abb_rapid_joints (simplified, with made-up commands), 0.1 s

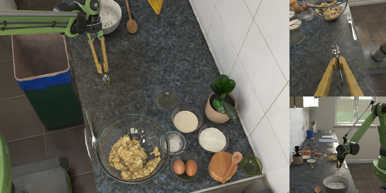R joints -36 27 129 -33 109 -67, 604 243 80, 3 -62 -79, -99 -11 5, 4. Torso joints 219. Camera 559 -555 1241, 13 47 -87, 97 -24 2
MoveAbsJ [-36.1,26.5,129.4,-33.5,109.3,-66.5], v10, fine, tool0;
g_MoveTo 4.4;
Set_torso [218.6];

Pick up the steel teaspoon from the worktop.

MoveAbsJ [-33.0,22.4,125.5,-33.0,104.3,-71.0], v300, fine, tool0;
g_MoveTo 0.0;
